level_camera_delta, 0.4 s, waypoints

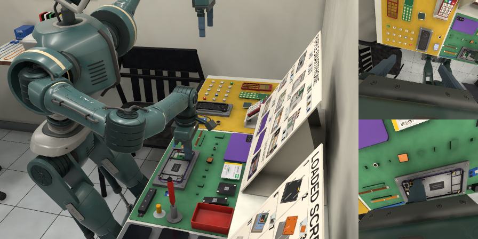R -19 726 993, -1 100 -1, -30 -1 -95, 0. L 69 438 1369, 0 100 0, -29 0 -96, 110. Base. Camera 759, -3 51 86, 100 7 0

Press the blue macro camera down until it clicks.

R501501499500500500500 L501501500500500500500 B500500500
